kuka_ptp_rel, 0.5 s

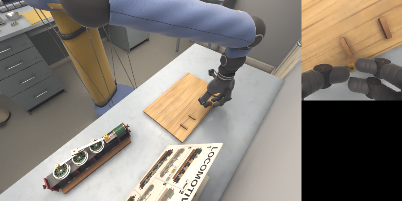R joints 79 34 -98 70 -73 -4 86, 900 -305 41, 1 1 -100, 78 63 1, 2, tips 0 -15 159, 15 14 161, -15 5 158. Torso joints 923. Camera 819 -808 633, -27 55 -79, 92 39 -3

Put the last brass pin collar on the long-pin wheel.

PTP_REL {A1 1.28, A2 2.89, A3 1.00, A4 3.99, A5 -1.94, A6 -0.17, A7 1.46}
GRIP(0.0)
